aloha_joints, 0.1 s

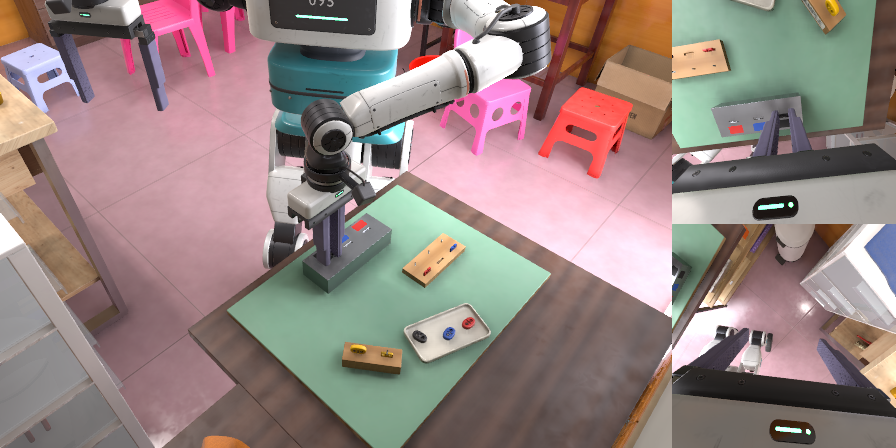R joints -24 129 40 108 -53 87 -141, 390 -297 270, 0 0 -100, 0 -100 0, 128. L joints 101 20 -110 85 -77 76 -61, 500 83 71, 0 0 -100, 84 -54 0, 18. Torso joints 303. Base. Camera 1078 211 728, -70 -14 -70, -19 98 0
[1.770, 0.351, -1.913, 1.481, -1.352, 1.322, -1.073, 0.14, -0.410, 2.257, 0.691, 1.892, -0.930, 1.524, -2.460, 1.00, 0.303, 0.000, 0.000, 0.000]

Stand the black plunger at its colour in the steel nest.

[1.764, 0.349, -1.915, 1.479, -1.356, 1.317, -1.074, 0.08, -0.412, 2.259, 0.692, 1.891, -0.930, 1.524, -2.461, 1.00, 0.303, 0.000, 0.000, 0.000]
